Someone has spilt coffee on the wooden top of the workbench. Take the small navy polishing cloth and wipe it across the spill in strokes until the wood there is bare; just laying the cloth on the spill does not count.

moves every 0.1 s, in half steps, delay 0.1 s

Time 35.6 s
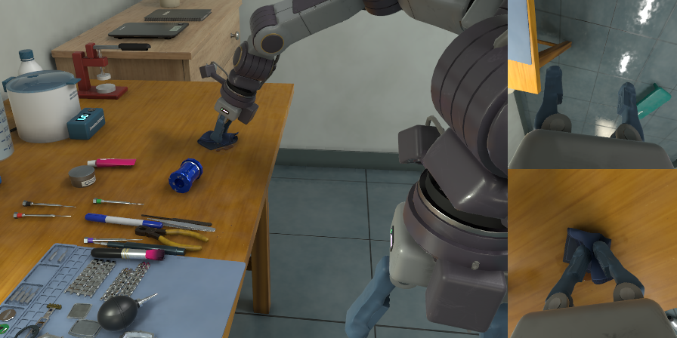C528 R479612491458589519539499592004e552535468 L528570313492599513597511479072e578490274

R514506423
R525508448
R533508488
R534508530
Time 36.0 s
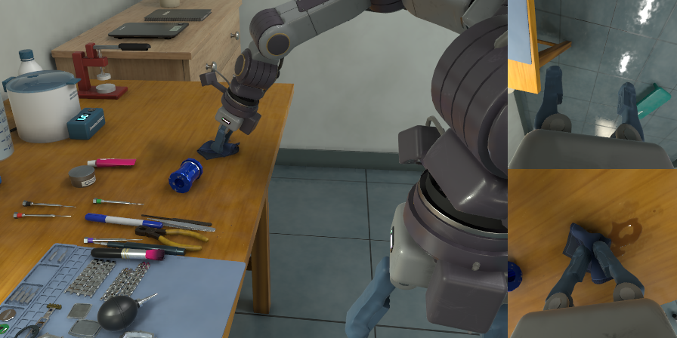C528 R480612481458589519539499592004e555534469 L528570313492599513597511479072e578490274

R527508561
R520508579
R515508587
R507506584
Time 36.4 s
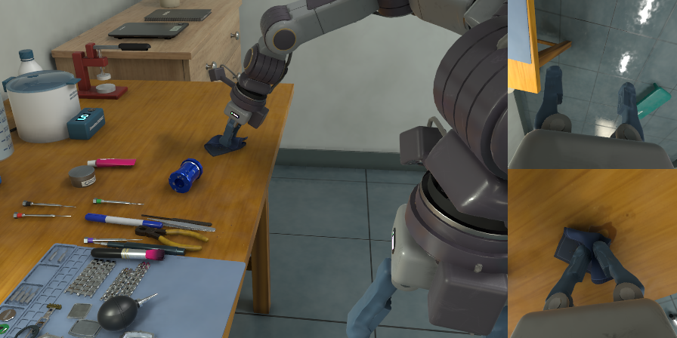C528 R484612489458589518539500592003e559536472 L528570313492599513597511479072e579490274

R498506576
R489506549
R480506509
R478506469
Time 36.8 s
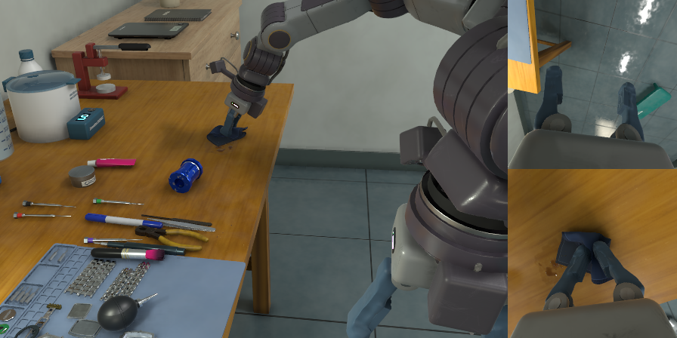C528 R483613500458589517539500592003e556536470 L528570313492599513597511479072e578490274

R482506437
R487506417
R493506408
R499506414
